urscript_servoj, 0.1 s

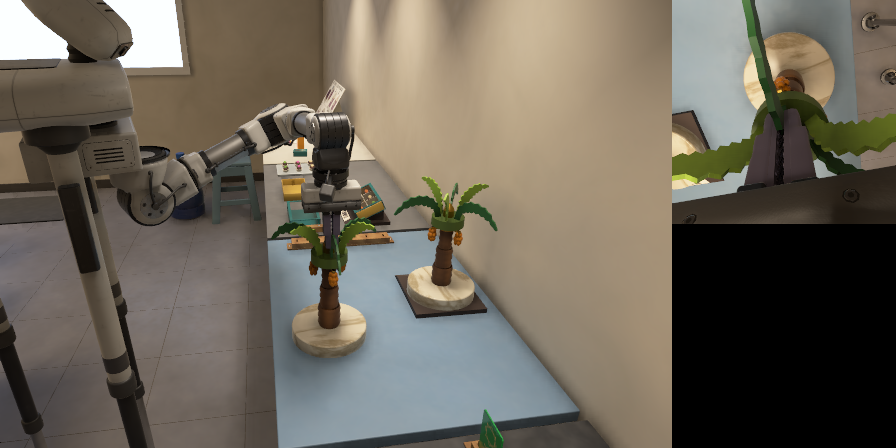R joints -13 110 75 106 67 96 8, 558 -321 252, 0 -3 -100, -96 27 -1, 3. Torso joints 582. Base. Camera 204 -1087 674, 39 82 -41, 90 -43 0
servoj([-0.2224, 1.9162, 1.3135, 1.8574, 1.1658, 1.6794, 0.1374])
rq_move(248)
set_torso([0.582])
set_base([0.000, 0.000, 0.0000])

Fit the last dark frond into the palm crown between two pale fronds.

servoj([-0.2233, 1.9087, 1.3221, 1.8654, 1.1745, 1.6712, 0.1353])
rq_move(254)
set_base([0.000, 0.000, 0.0004])
